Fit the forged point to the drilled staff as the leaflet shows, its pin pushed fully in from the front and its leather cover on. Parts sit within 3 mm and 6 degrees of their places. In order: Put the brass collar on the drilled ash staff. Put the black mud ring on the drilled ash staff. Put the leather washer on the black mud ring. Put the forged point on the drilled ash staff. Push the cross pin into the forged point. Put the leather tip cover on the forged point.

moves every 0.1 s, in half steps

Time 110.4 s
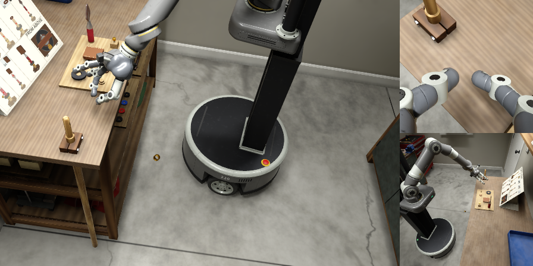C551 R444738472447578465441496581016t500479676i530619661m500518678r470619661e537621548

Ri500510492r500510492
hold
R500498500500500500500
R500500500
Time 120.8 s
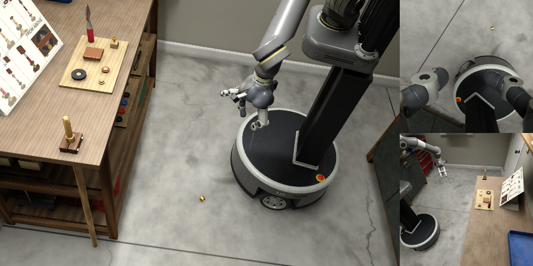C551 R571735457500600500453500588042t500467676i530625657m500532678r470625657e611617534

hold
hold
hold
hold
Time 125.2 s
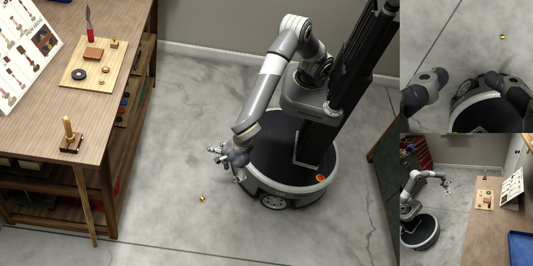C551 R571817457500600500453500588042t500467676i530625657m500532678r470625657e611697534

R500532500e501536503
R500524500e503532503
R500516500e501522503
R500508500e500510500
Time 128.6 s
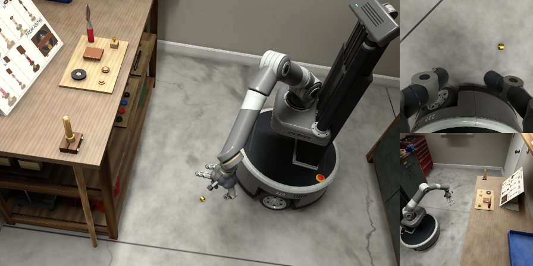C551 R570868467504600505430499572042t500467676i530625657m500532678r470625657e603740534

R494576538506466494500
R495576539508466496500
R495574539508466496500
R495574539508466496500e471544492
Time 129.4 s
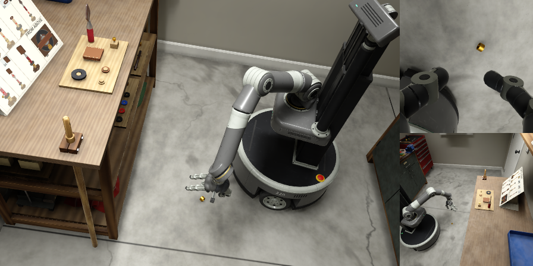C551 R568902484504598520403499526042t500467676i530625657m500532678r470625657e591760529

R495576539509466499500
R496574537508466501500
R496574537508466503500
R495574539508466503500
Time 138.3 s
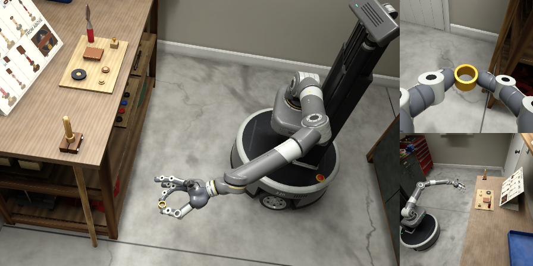C551 R509823421412545485483500598024t500475676i530595677m500522677r470600675e649773487

R500488500e497488501
R500480500e497480501
R502476501e500474500
R501472503e500470500
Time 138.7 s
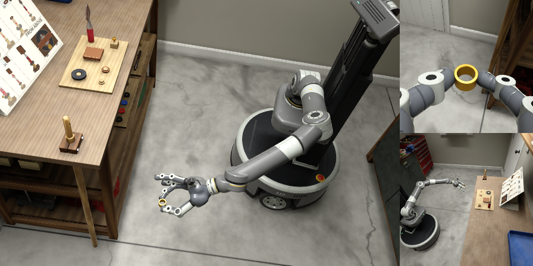C551 R509818421412545485483500598024t500475676i530595677m500522677r470600675e649769487

R500464500e500468500
R500458500e498464499
R500456500e499460502
R499460502e500462500
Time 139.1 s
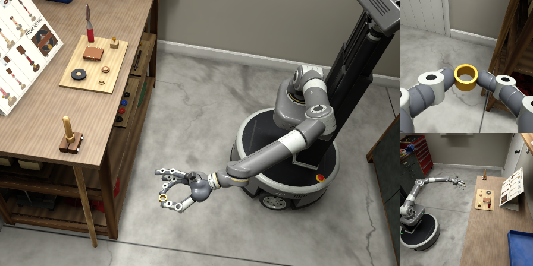C551 R509809421412545485483500598024t500475676i530595677m500522677r470600675e649761487

R499462502e500462500
R500462500e500462500
R502462501e500462500
R500466500e500464500
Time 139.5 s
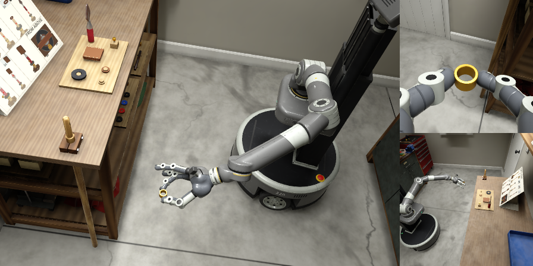C551 R509801421412545485483500598024t500475676i530595677m500522677r470600675e649753487

R500462500e500464500
R500462500e500464500
R502464501e500464500
R500464500e500464500
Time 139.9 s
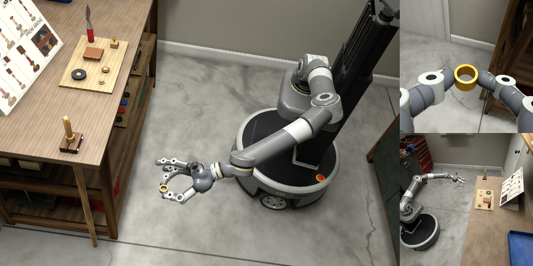C551 R509793421412545485483500598024t500475676i530595677m500522677r470600675e649745487

R499460502e500462500
R499462502e500464500
R500464500e500466500
R500464500e500464500
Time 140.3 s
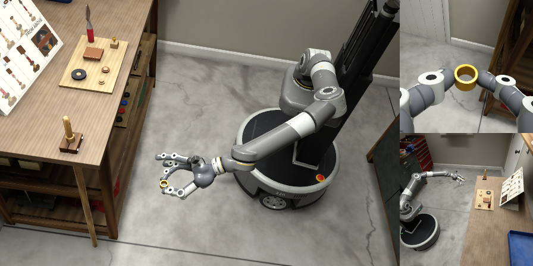C551 R508785421412545485483500598024t500475676i530595677m500522677r470600675e649737487

R502462501e500462500
R502464501e500464500
R500468500e500468500
R499466502e498466499
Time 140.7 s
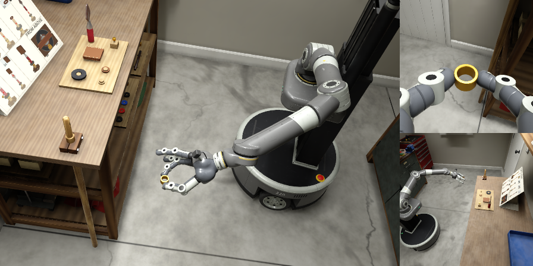C551 R509777421412545485483500598024t500475676i530595677m500522677r470600675e649729487

R499464502e500466500
R500466500e501468498
R500462500e500462500
R500462500e500462500
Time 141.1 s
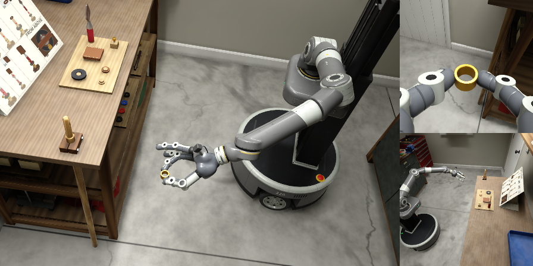C551 R508770421412545485483500598024t500475676i530595677m500522677r470600675e649721487

R501462503e500462500
R500462500e500464500
R500462500e500464500
R500464500e500464500
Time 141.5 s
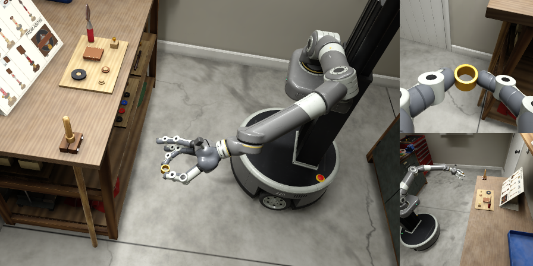C551 R508762421412545485483500598024t500475676i530595677m500522677r470600675e649713487

R500464500e500464500
R502462501e500464500
R501466503e500466500
R500466500e500468500
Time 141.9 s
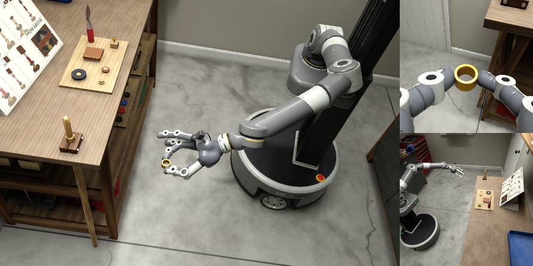C551 R509754421412545485483500598024t500475676i530595677m500522677r470600675e649705487

R500464500e498466499
R500466500e500466500
R499466502e500466500
R499464502e500466500
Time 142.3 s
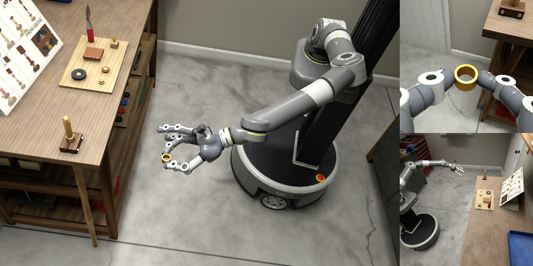C551 R508747421412545485483500598024t500475676i530595677m500522677r470600675e649698487

R502466501e500466500
R502464501e500466500
R500466500e500468500
R500470500e499470497
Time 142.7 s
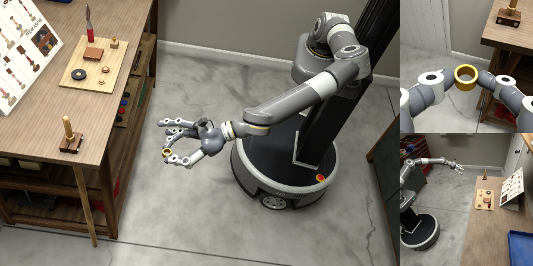C551 R509739421412545485483500598024t500475676i530595677m500522677r470600675e649690487

R500464500e499464497
R500458500e500458500
R501456503e500458500
R499462502e500462500
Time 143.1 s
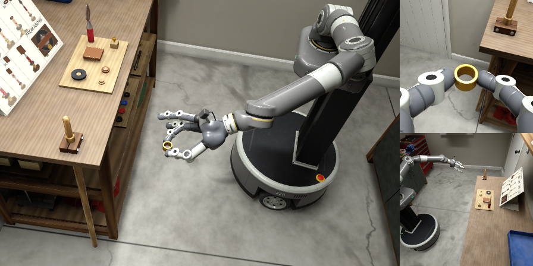C551 R509730421412545485483500598024t500475676i530595677m500522677r470600675e649682487

R500464500t500505499m500489496e498464499
R500468500e499466497
R502474501e501470498
R502482501e501478498
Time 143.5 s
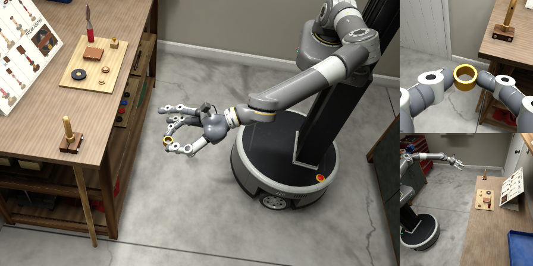C551 R509724421412545485483500598024t500474676i530595677m500521677r470600675e649674487

R500488500e501490498
Re500496500
hold
hold
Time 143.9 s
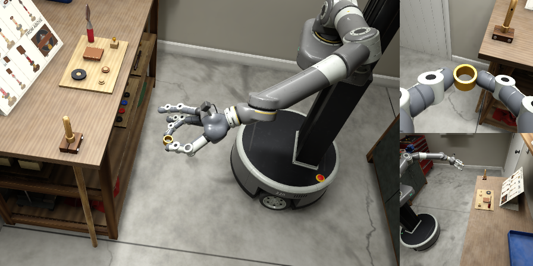C551 R508723421412545485483500598024t500474676i530595677m500521677r470600675e649673487

hold
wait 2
B505500500
B515500500
B526500500
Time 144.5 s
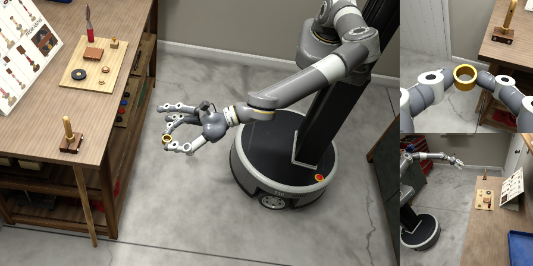C551 R508722421412545485483499598024t500474676i530595677m500521677r470600675e647673487

B536500500
B545500500
B553500500
B559500500
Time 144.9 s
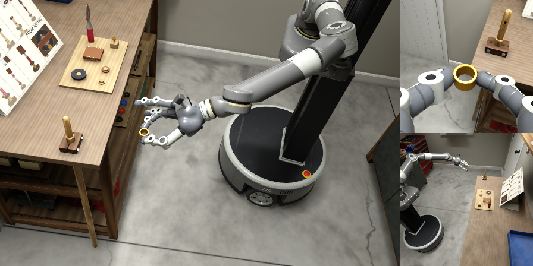C551 R491723425412545485483499598024t500474676i530595677m500521677r470600675e628673492

Rt500507498m500491497 B563500499
B565500499
B566500500
B564500500
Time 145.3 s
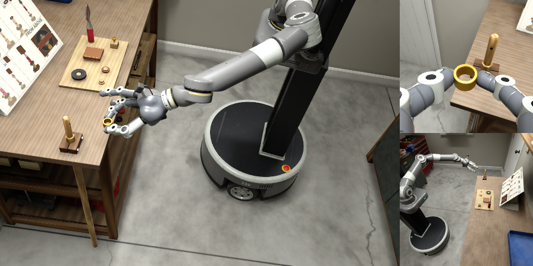C551 R460723433412545485483500598024t500474676i530595677m500521677r470600675e600673499

B559500500
B553500500
B545500500
B536500500
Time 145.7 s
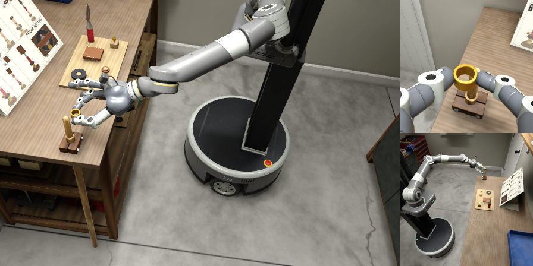C551 R436723439412545485483500598024t500474676i530595677m500521677r470600675e577673505

B526500500
B515500500
hold
hold
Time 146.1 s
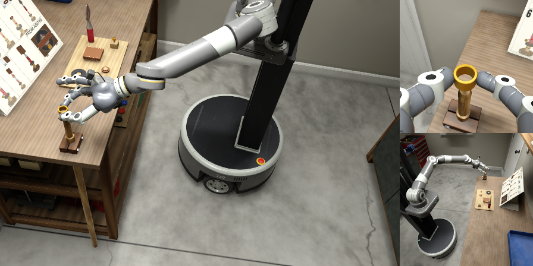C551 R429723441412545485483500598024t500474676i530595677m500521677r470600675e570673507

hold
R499500502500502500500
hold
hold
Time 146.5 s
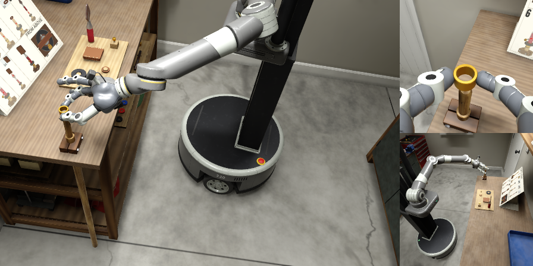C551 R429723441412545485483500599024t500474676i530595677m500521677r470600675e570673507

hold
hold
R499508502499500502500
R501516503497500503500
R501520503497500503500
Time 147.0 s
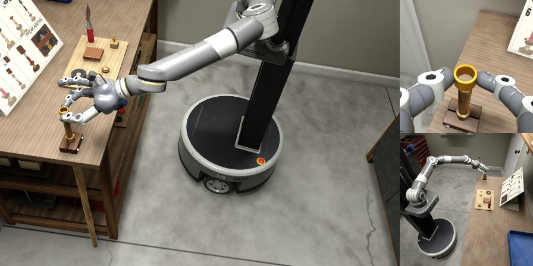C551 R430724441411544485483500599024t500474676i530595677m500521677r470600675e571675506

R501522504497500503500
R499528504
R499536502
R500554500
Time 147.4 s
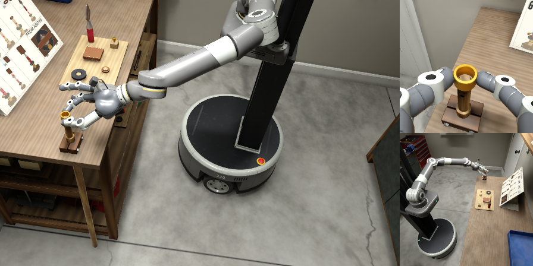C551 R429731442411543484483501599024t500474676i530595677m500521677r470600675e572680505

R500570500
R500576500
R502572501
R502552501
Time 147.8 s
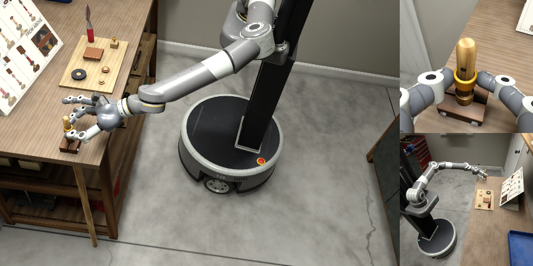C551 R429747442411542485484501599024t500474676i530595677m500521677r470600675e572691503

R502532501
R502514501
R500502500
hold
hold
